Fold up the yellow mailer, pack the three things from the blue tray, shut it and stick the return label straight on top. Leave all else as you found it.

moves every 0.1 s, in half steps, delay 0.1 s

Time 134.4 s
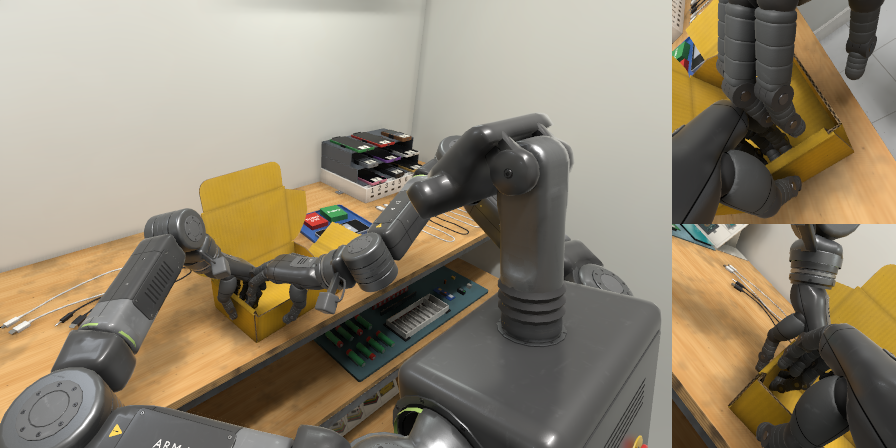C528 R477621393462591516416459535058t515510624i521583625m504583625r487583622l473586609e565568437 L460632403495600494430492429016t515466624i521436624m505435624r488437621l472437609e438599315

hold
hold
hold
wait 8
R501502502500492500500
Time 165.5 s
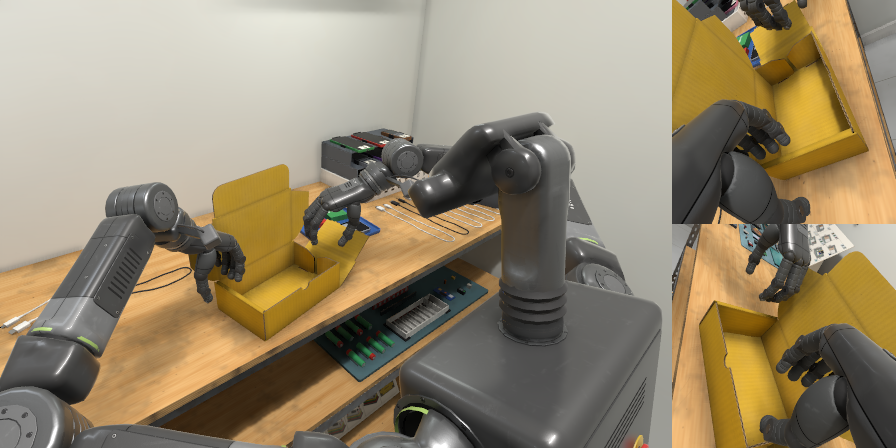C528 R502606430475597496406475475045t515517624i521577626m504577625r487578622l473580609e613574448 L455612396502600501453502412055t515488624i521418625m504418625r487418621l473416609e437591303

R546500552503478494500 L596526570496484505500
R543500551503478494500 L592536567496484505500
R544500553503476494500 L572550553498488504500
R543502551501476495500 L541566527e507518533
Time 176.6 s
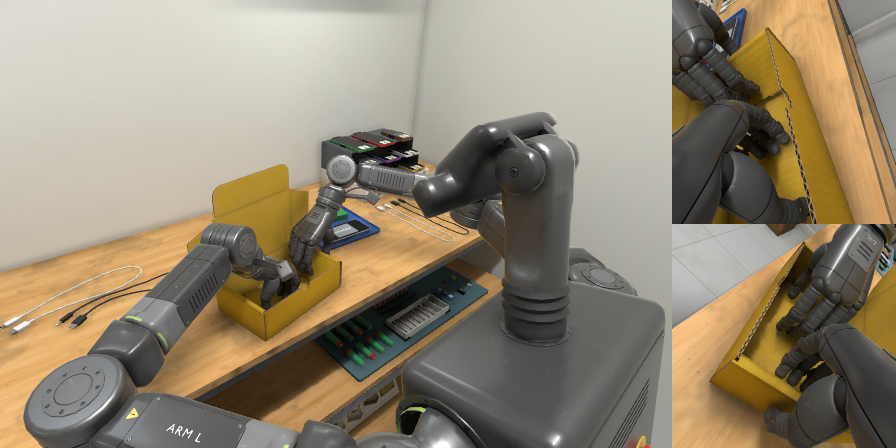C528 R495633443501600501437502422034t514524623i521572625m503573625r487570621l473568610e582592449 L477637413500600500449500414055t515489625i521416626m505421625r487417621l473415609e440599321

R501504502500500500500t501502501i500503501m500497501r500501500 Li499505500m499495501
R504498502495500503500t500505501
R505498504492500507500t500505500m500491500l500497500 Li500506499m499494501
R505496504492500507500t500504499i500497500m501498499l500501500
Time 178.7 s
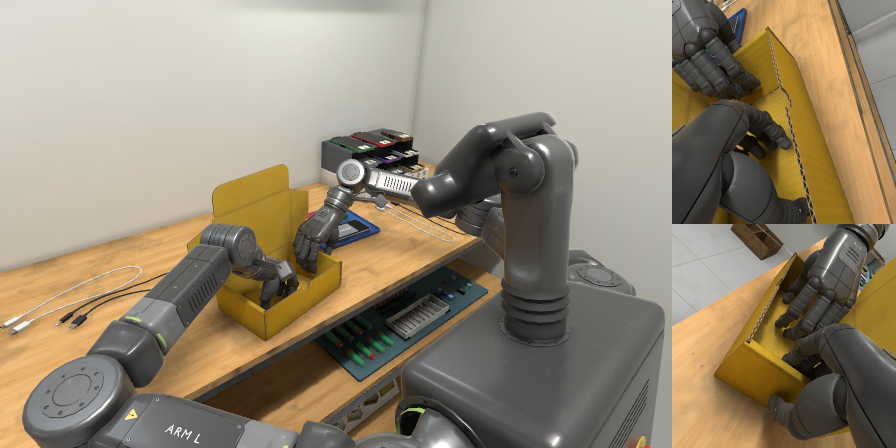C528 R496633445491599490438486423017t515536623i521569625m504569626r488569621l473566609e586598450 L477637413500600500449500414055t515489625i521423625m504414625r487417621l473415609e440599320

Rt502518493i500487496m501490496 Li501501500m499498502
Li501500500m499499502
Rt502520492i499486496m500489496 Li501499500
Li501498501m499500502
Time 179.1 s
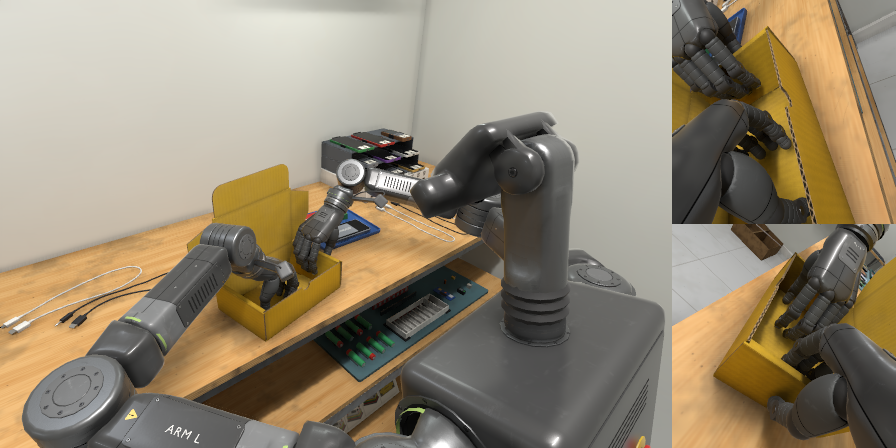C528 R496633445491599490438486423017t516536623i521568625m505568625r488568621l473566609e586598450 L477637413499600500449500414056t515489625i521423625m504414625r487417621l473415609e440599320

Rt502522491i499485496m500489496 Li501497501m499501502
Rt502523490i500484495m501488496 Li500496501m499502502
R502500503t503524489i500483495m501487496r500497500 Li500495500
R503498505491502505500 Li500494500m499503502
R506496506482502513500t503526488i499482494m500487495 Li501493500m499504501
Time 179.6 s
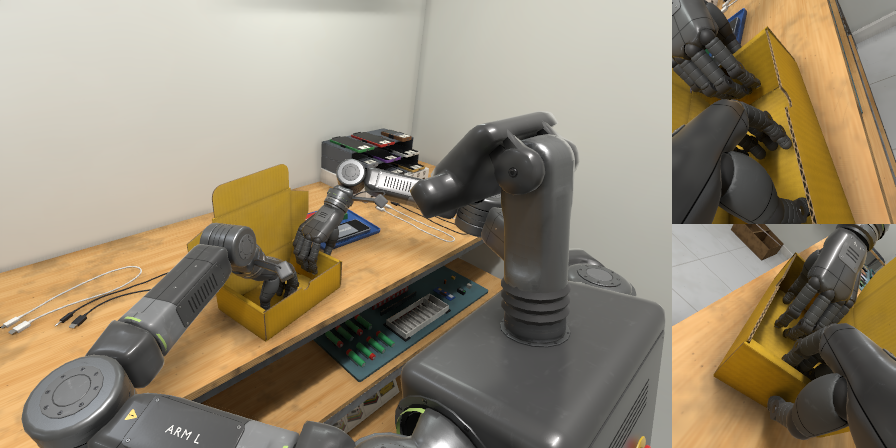C528 R496633445491599490438486423016t515537623i521568625m504568625r488568621l473566609e586598450 L477637413499600500449500414056t515489625i521423626m504414626r487417621l473415609e440599320

R506494506474502519500t503527487i499482494m500487495r500496499e520526502 Li501494500
R506492506472500523500e520530502 Li500494500m500505501
R502490503477500520500t503527487i499483494m501488495r500496499l500497500
Rt503526487m500491497 Lt500499500i500493500m500506502
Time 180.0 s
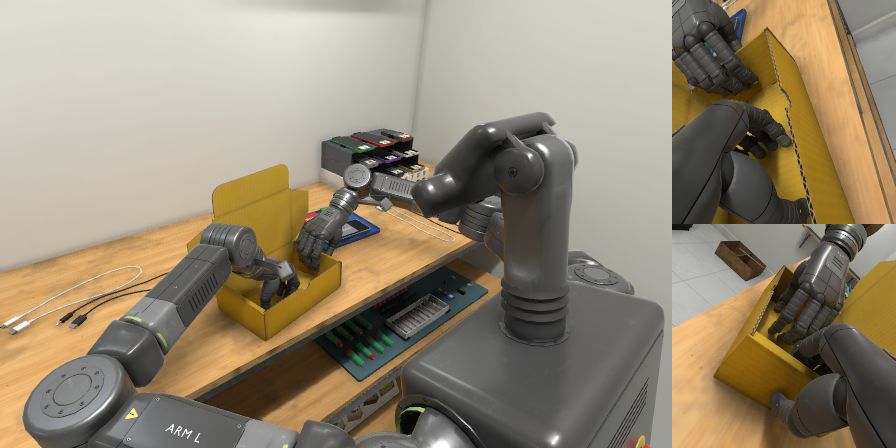C528 R497633446481595476440469426006t515541622i521562624m504562624r488565621l473566609e589603451 L477637413499600500449500414057t515490625i521420625m504415625r487417621l473415609e440599320

R499488498t504527486i500486495m500492497r500497500l501496500 Li500492500
Rt504529485i500486495m500492497l501495499
Rt504531484i500485494m501491496r500497499 Lt500498500i500499500m500503501
Rt504532483i499484494m501490496r500496499 Lt500491499i500507500m500503500
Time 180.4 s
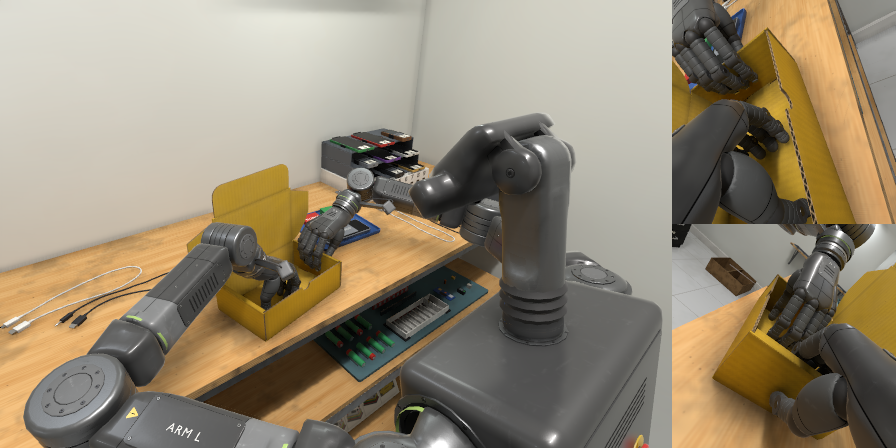C528 R497633446477593471442463427004t515541622i521560624m504560624r487563621l473566609e590605451 L478637414499600500449500414060t515490625i521414625m504416625r487417621l473415609e440599321

R499490498t504533482i499483493 Lt501483498i500513500m500504500
Rt505534480i499482492m500489495 Lt502476496i499517499m500507499
Lt501485498i499515500
Rt505535479i499481492r501495499 Lt499514501i500503500m500499500
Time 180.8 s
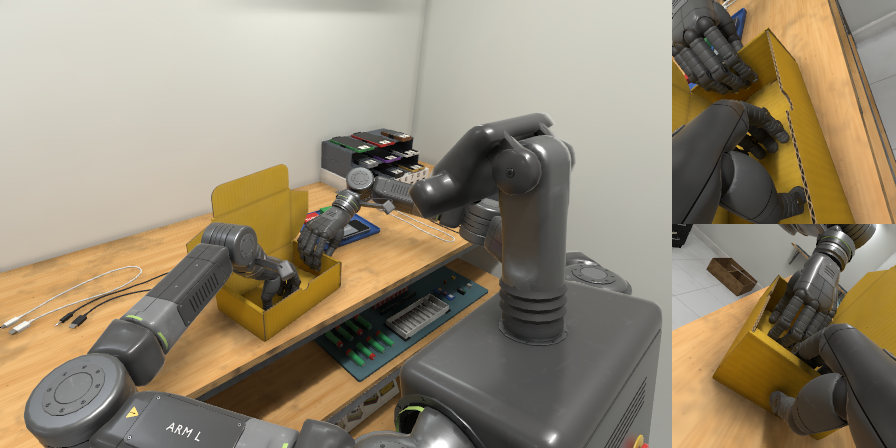C528 R497633445477593471442463427004t516541622i521560624m504560625r487562621l473566609e590605451 L478637414499600500449500414042t516474623i521415625m504419625r487417621l473415609e440599321

Lm500496501
Lt499517502i501503500
Lt500510501i500505501
R500492500500502500500 Lt500508501i500506501m500498501
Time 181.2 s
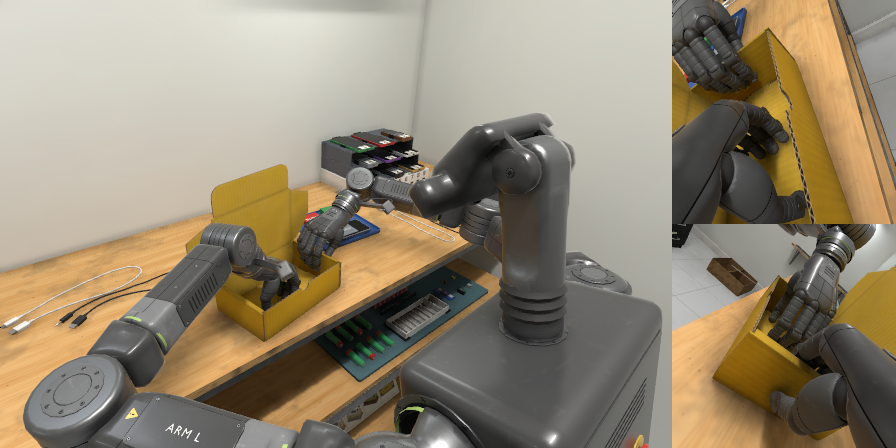C528 R497633445477593471442463427004t515541622i520560624m504560625r488562621l473566609e590605451 L477637413500600500449500414052t515484624i521414625m504419624r487417621l473415609e440599320

R499494498511504491500r500494498 Li500507501m500497501
R498494497522504483500 Lt500505500i500508500m500497501
R494498494529504479500 Lt500504500
R494500494528502477500t505537478i500480491m501487494 Li500509501
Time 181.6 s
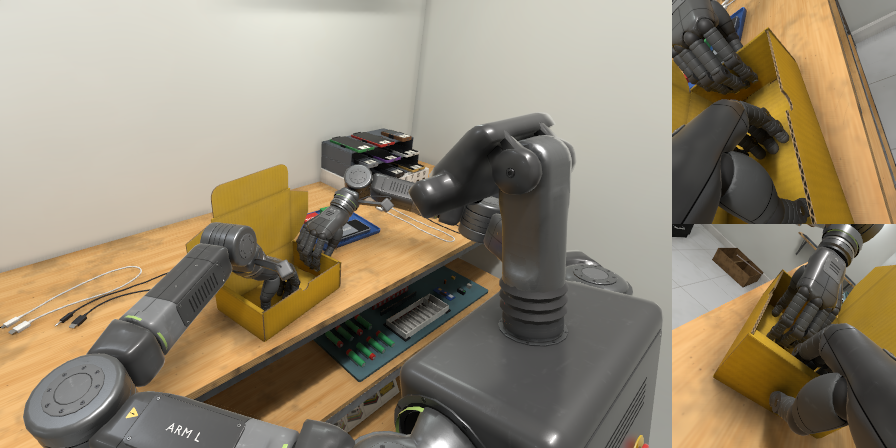C528 R497633445482596478440472425003t515541622i520560624m504560625r487561621l473565609e589602451 L477637413500600500449500414058t515490625i521414625m504419625r487417621l473415609e440599321

R495504496528502477500 Li501510501
R496508498526502478500e476464495 Lt500501500m500496502
R497510499519502485500 Lt500498500i501511500
Lt500497500i501512500
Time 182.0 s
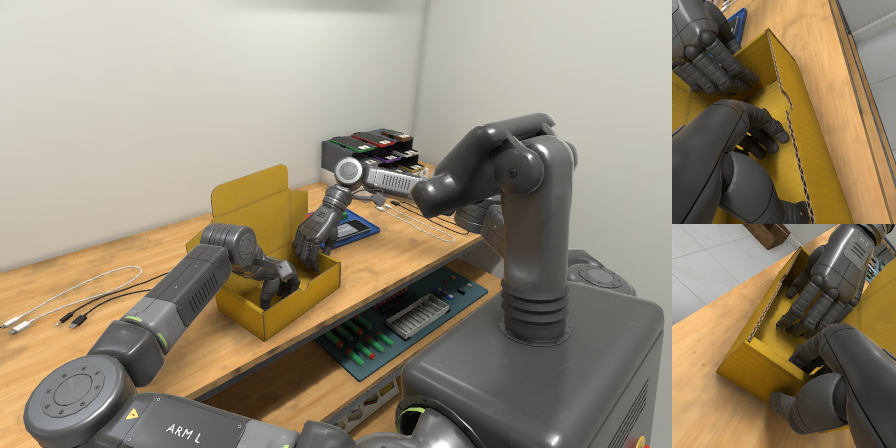C528 R497633445496600497437495422003t515541623i519559624m505559624r487560621l473562608e585595450 L477637413500600500449500414061t515492625i521414626m504418625r487417621l473415609e440600321

R501510502 Lt500497500
Lt500497500i500513499
Rt505538477m500489496r501495498 Lt500497500i500513499
Li500514499m499496501
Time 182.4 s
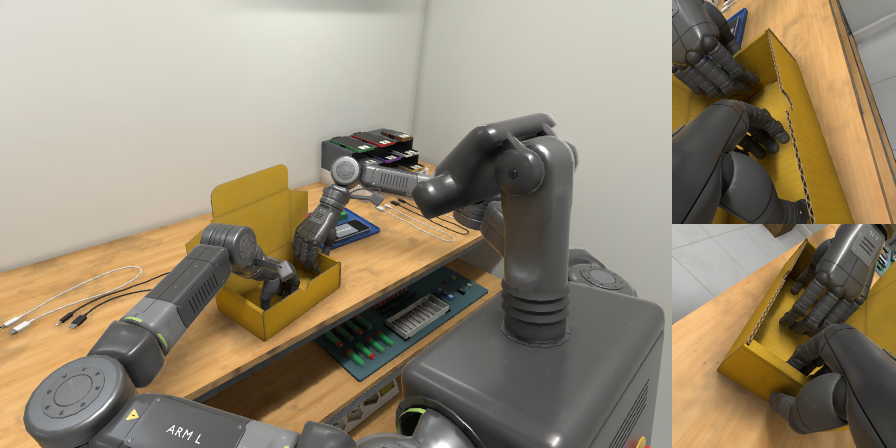C528 R497633445499600500437499422003t515541623i518559624m505559624r487560621l473562608e584593450 L477637413500600500449500414058t515490625i521416626m504419625r487417621l473415609e440600321

Lt500497500
Lm500495501
Lt500497499
R501506502 L499512494
R501500502 L502492496i500507500
R501498502 L503464501t500501501
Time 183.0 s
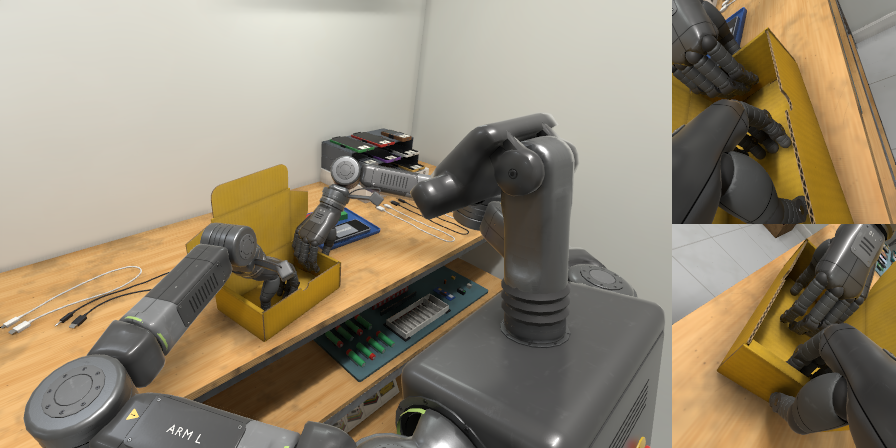C528 R497633445499600500437499422003t515541623i518559624m504559624r488560620l473562608e584593450 L477637413499600500449499414052t515487624i521421625m504418625r487417621l473415609e440600321

L500434504t500502501i501500500
L497410506i500493500m500502500e508450518
L495408503t500499500m500505499r500501500l500501500e509450516
R506500494500504500500 L506424494504492500500t500502500i499492500m500502499r500499500l500499500e503460498
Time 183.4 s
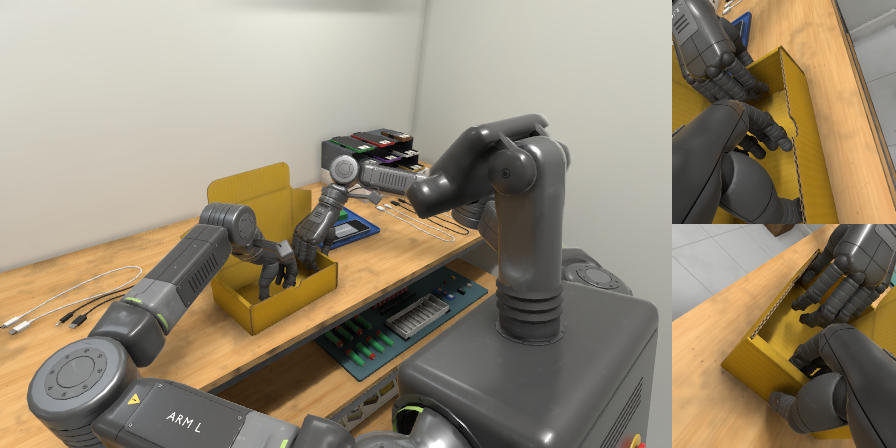C528 R496633445499600500437500422003t516541623i518559624m504558624r488557620l473562608e584593450 L477628414498600496449496414054t515488625i522424625m504414626r487417621l473415609e441594324

R510502490500510500500 L522452478511480498500
R514502485500516500500 L539476468517470497500t500502500i500497500m500499500
R517500481499518498500 L549482469520466498500
R516500479500518500500 L555486480520466498500
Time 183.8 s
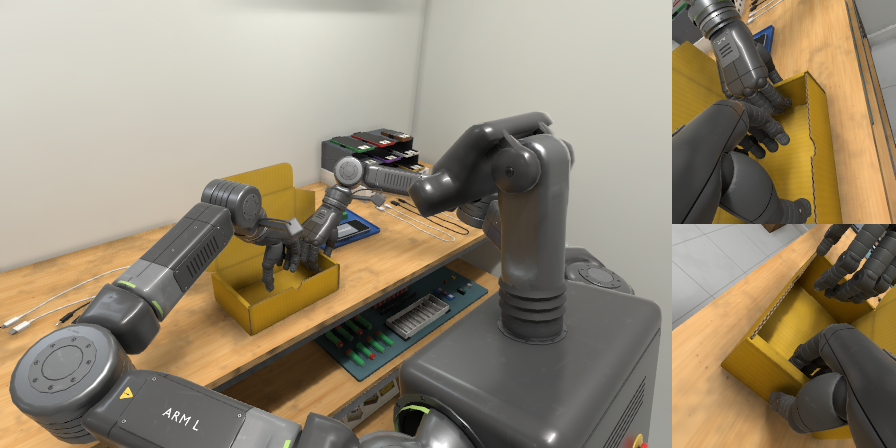C528 R497633444499600500434499425003t516541623i518559624m504558624r488557620l473562608e588593451 L479617412499600501456500410058t515489625i521417625m504416625r487417621l473414609e440588319

R515500482500518500500 L558488492520466498500
R513500486500514500500 L558492501520464498500
L559496510520464498500
L556502516520464498500e512490541
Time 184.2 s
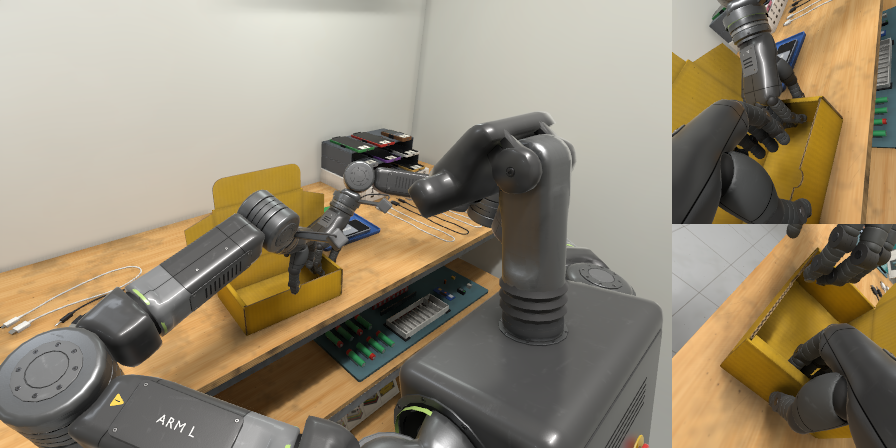C528 R500633441499600500426499433003t516541623i518559624m504558624r488558620l473562608e593592451 L489615410498599514477513403058t515490625i521417625m504416625r487417621l473414609e440585317

Rt503538476i502480491 L555506524520466495500e519492554
L551512528520466495500
L548516530521466497500
Ri498482493m500491496r500498499 L544522532520464498500
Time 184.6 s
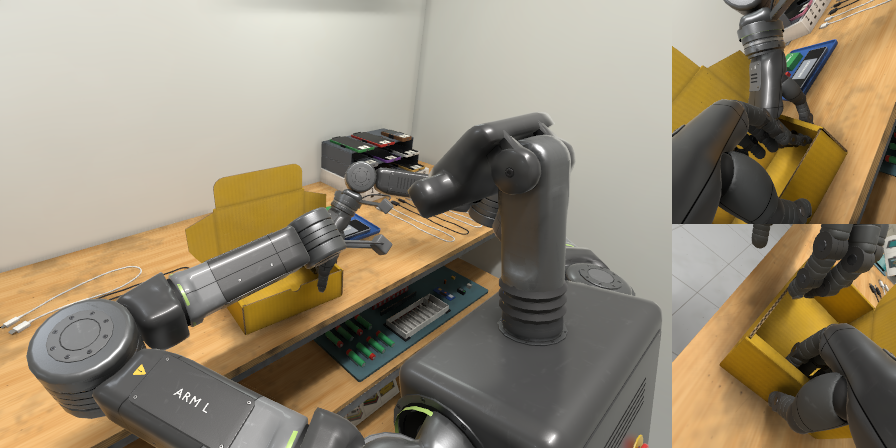C528 R501633441499600500424499435003t516541623i521559624m504558624r488557620l473562608e594592451 L500615414495597526500526403058t515490625i521417625m504416625r487417621l473414609e443584327

L539524535520464498500
L528520528517472497500
L515512514
hold
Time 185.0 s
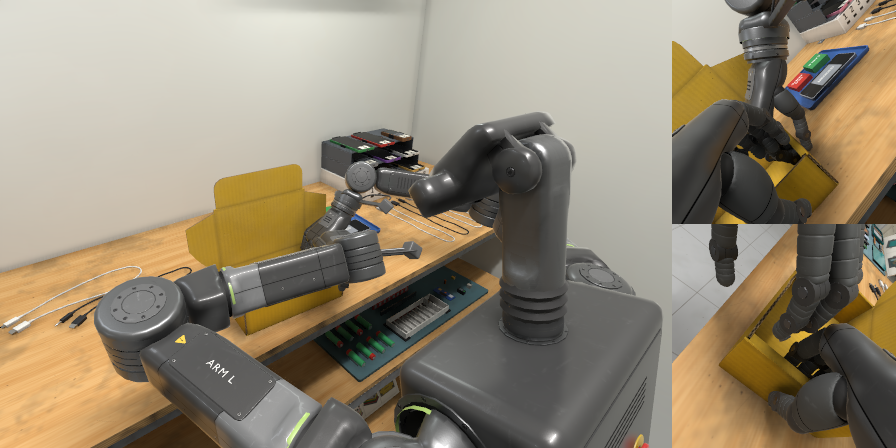C528 R501633441499600500424499435003t517541623i523560624m504558624r488558620l473562608e594592451 L508620421489592537524538411058t515490625i521417625m504416625r487417621l473414609e450587341

hold
hold
hold
hold
R502502496 L497500495
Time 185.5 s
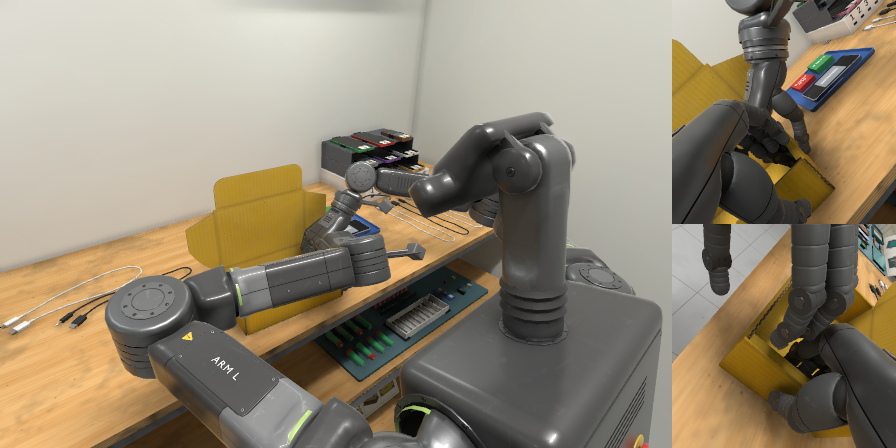C528 R501633441499600500424499435003t517541623i523560625m504558624r488558620l473562608e594592451 L508620422489592538525540412058t515490625i521417625m504416625r487417621l473414609e451588342

hold
L498498497
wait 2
L501500497
L498510497
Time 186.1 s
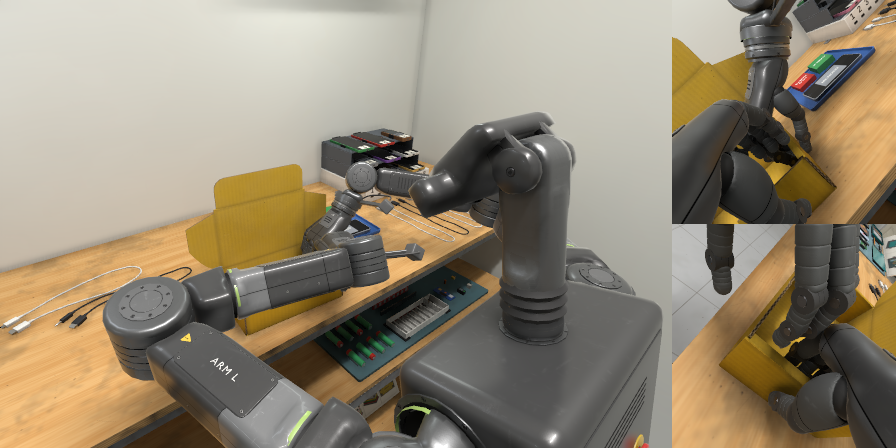C528 R501633440499600500424499435003t517541623i523560625m503558624r488558620l473562608e594593452 L508620422489592538525540412058t515490625i521417625m504416625r487417621l473414609e450588342

Rt501538476i497481491 L495520496e495508496
L495522496
L498518497
L500518496
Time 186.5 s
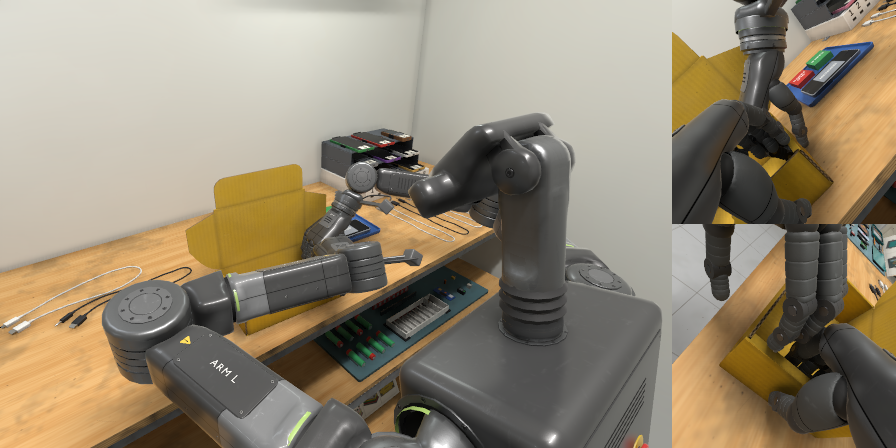C528 R501633440499600500424499435003t516541623i523560624m503558624r488558620l473562608e594593452 L507623422489592538525540412058t515490625i521417625m504416625r487417621l473414609e450589341

L498520497
L498524497
Rt500530484i498485494m501493497r500498499 L497526499i500503501
R499500498t500511496i499495498m500497499r500499500 L496526500
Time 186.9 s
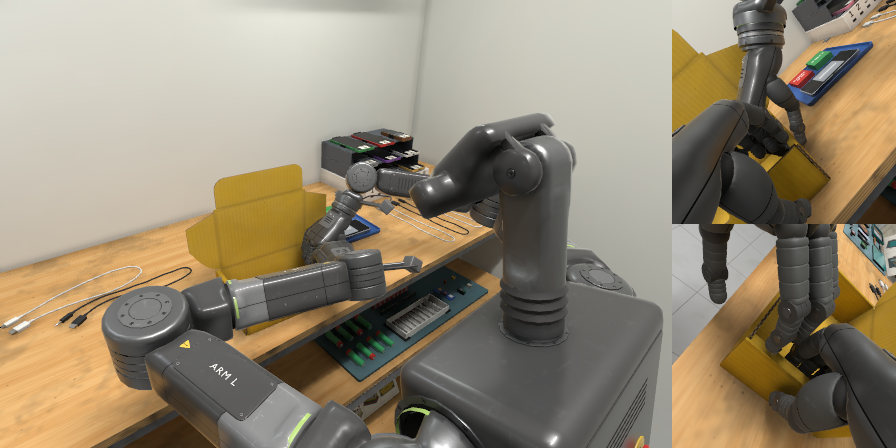C528 R501633440499600500424499435003t516541623i522560624m503559624r488558620l473562608e594593452 L508625421489591540525542413060t515490625i521414625m504416625r487417621l473414609e450591341

R499498498t500499500i500501500m500501500r500501500l500501500 L496526500i500506501
Rt500499500i501501500r500501500l500502500 L496524500i500510501
Rt500499500i501501500m500501500r500501500l500501500 Li500511501
Rr500501500l500499500 Li500513501
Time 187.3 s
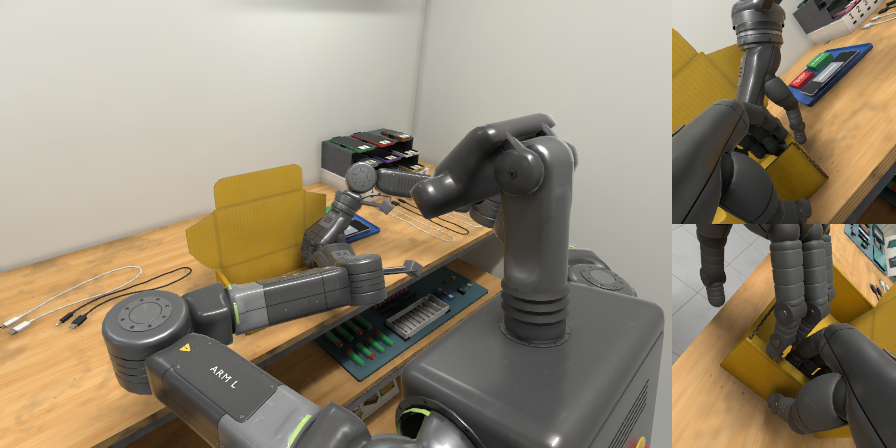C528 R501633440499600500424499435007t516539623i522562624m503560625r488559620l473563608e594593452 L508626421489590542525543413062t515490625i521410625m504416625r487417621l473414609e449592341

Rr500499500l500497500 Li500514500
Rt500501499r500498500l500498500 Li500515500
Li500517500
Li499517500
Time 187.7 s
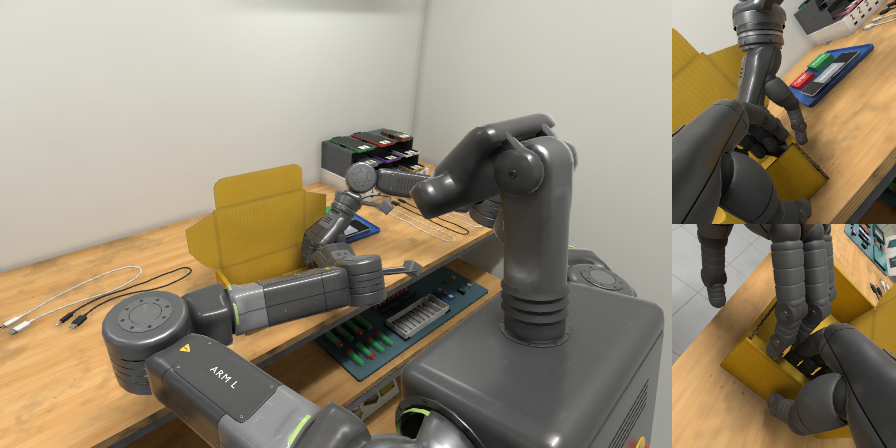C528 R501633440499600500424499435008t516538623i523562624m503561625r488558620l473561608e593593452 L508626421489590542525544414061t515490625i522411625m504416625r487417621l473414609e449592341

Rt500502499 Li499518500
Rt499496501i498498501m501500501r500503502l499503501 Li499519500
Rt499500500i498501500m501500500l499500501 Li499520499
Rt500505498i498498499m501498499r500501501l499501501 Li499521499
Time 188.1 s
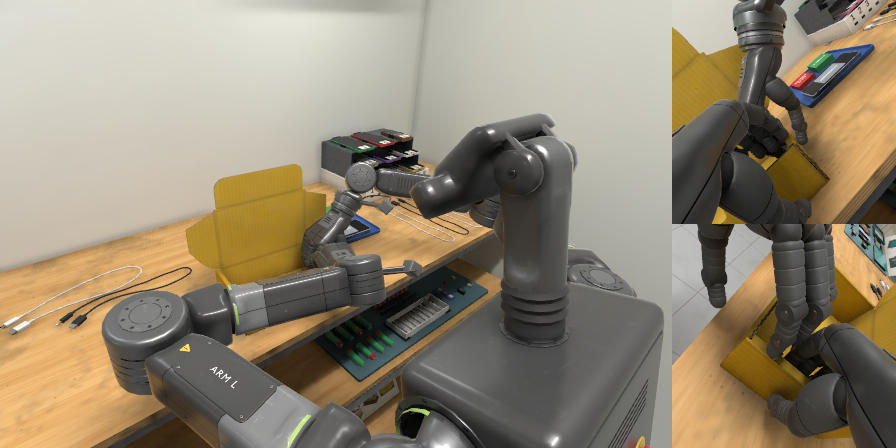C528 R501633440499600500424499434009t516537623i522562625m504561625r487560621l473562609e593593452 L507626421489590543525544414061t515490625i521411625m504416625r487417621l473414609e449592341

Rt500496501i500499500m500500501r500501500l500501500 Li499522499
R500496500m500500501 Li499522499
Rt499493502 Li500523499
Rt500497501i500498501 Li500524498
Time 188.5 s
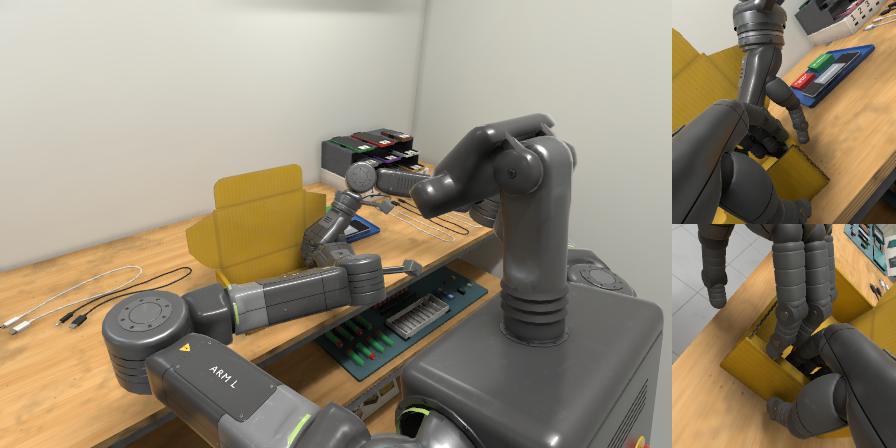C528 R501633440499600500424499435011t515535624i521562625m504561626r487561622l472563609e594593452 L507626422489590543525544414061t515490625i521412625m504416625r487417621l473414609e449592341

Rt500499500i500498500
Li499525498
Rt500501500 L500518496i499526497
Ri499498499 L500508496
L501498497i499527497
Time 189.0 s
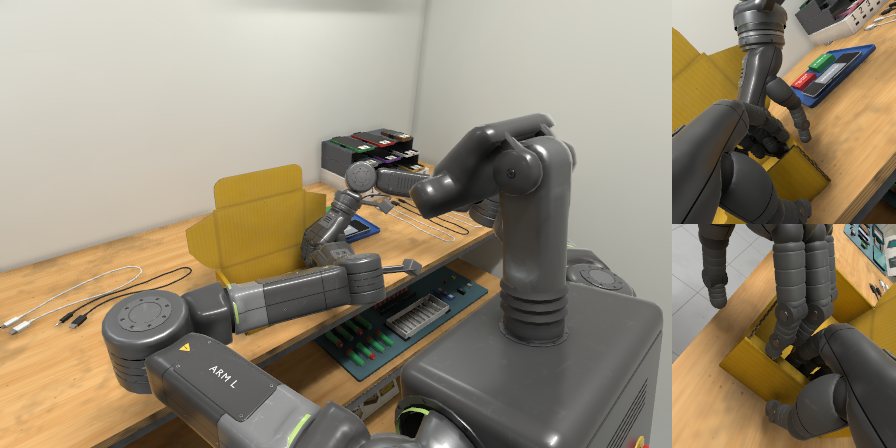C528 R501633440499600500424499435014t515532624i521562626m504561626r487561622l472563609e593593452 L507625422488590542525544414060t515490625i522413625m504416625r487417621l473414609e449592341

L501490495
Rt500495500i500503500m500505500r500505500l500505500 L504478491e504474500
Rt500493500i500505500m500507500r500507500l500506500 L506462487i499515497
Ri500506500 L497452488492508502500t500499500i499507498m500501500r500501500l500501500
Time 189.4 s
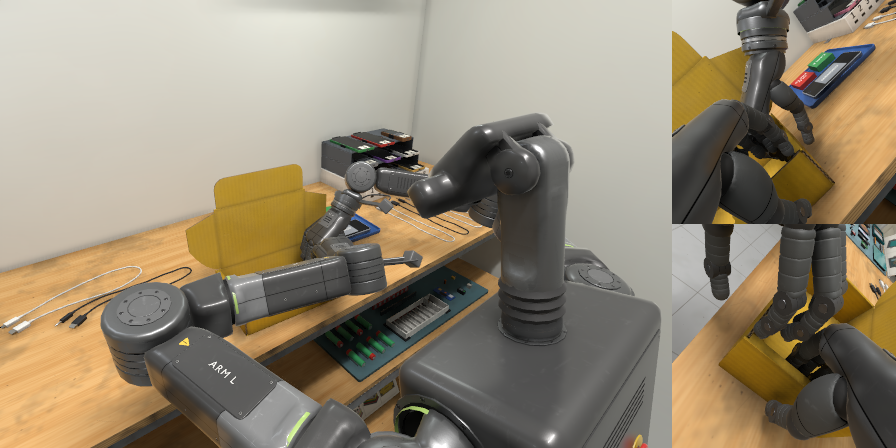C528 R501633441499600500424499435017t515531625i521563625m504563626r487564622l472566609e594593452 L507622421489591539525541412049t515490625i521436623m504416625r487417621l473414609e450590341

Ri500503500 L476458491488522503500i500485502
R501484497l500501500 L454474492483532503500i501480503m500501500
R499456498 L444484491480538502500i501483502
R499428498e491464496 L444490491479540503500
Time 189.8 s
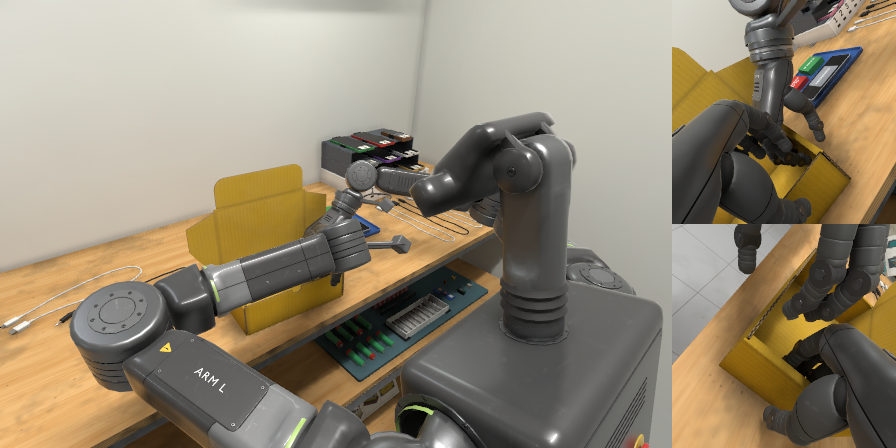C528 R501632441499600500424499435026t515526625i521567625m504568626r487568622l472569609e594592451 L504616420491594534514535407053t515489625i521426625m504417625r487417621l473415609e447584334

R501418497 L447492492480540502500i500497500
R517426509498506504500t500495500i500505500m500505499r500505500l500505500 L447498492480538502500
R545440530492516514500t500493500i500507500m500507499r500507500l500507500 L445500493480540502500
R570454550489526520500 L447502492481540504500
